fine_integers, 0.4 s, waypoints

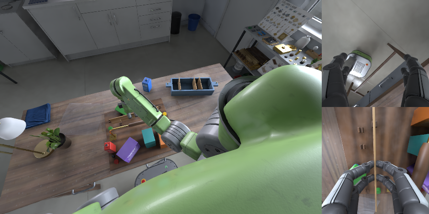R 464 -55 109, 0 0 -100, -98 21 0, 0, tips 19 -7 146, 18 6 146, -18 6 145, -18 -7 145. L 63 598 124, 0 0 -100, 89 45 0, 126, tips 18 74 147, 18 -74 147, -18 -74 147, -18 74 147. Base. Head -30 60. Camera 89 -32 771, 43 -25 -87, -50 -87 0
46390,-5507,10862,-19758,24392,-44,0,1881,-663,14563,1842,643,14599,-1842,628,14537,-1842,-686,14499,6342,59798,12393,16474,26747,-7,12610,1842,7400,14657,1842,-7407,14654,-1842,-7407,14654,-1842,7408,14654,0,0,0,-5230,10468

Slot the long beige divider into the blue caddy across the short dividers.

47840,-20321,16156,-18666,25308,-76,0,1875,2262,12591,1842,-3454,11409,-1842,-3242,11524,-1842,3122,11698,6337,59796,12391,16474,26746,-2,12610,1842,7400,14657,1842,-7408,14653,-1842,-7408,14653,-1842,7408,14653,8,0,-1,-5227,10463
